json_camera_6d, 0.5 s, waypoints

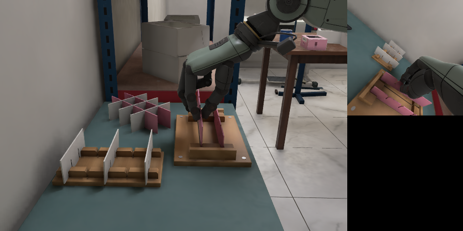R 57 -10 651, -12 88 45, -99 -12 -2, 0, tips 19 48 148, 31 63 150, 9 64 149, -14 52 67. Base. Camera 1147, 0 -92 -39
{"arm": {"position": [0.057, -0.010, 0.651], "rotation": [-0.034, 0.454, -0.890, -0.993, -0.120, -0.023], "gripper": 0.000, "thumb": [0.019, 0.048, 0.148], "index": [0.031, 0.063, 0.150], "middle": [0.009, 0.064, 0.149], "ring": [-0.014, 0.052, 0.067]}, "base": [0.000, 0.000, 0.000]}

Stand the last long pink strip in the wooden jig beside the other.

{"arm": {"position": [0.057, 0.004, 0.656], "rotation": [-0.035, 0.442, -0.896, -0.992, -0.122, -0.021], "gripper": 0.000, "thumb": [0.021, 0.064, 0.141], "index": [0.029, 0.055, 0.147], "middle": [0.008, 0.055, 0.146], "ring": [-0.014, 0.052, 0.067]}, "base": [0.000, 0.000, 0.000]}
